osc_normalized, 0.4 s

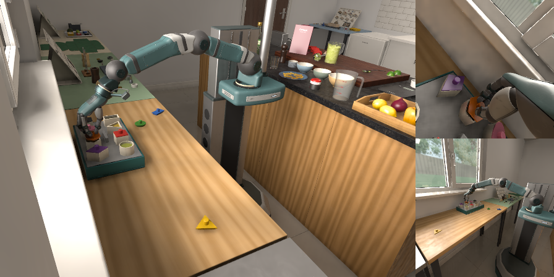R 214 -772 116, 0 -3 -100, 19 -98 3, 8, tips 15 34 124, 23 57 126, 6 58 125. Base. Camera 1252 -864 643, -77 42 -48, 46 89 5

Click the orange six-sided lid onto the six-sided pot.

[-0.001, -0.002, -0.001, -0.008, -0.005, 0.000, 1.00, 0.003, -0.011, 0.008, 0.000, 0.000, 0.000, 0.001, 0.006, 0.005, 0.000, 0.000, 0.000]
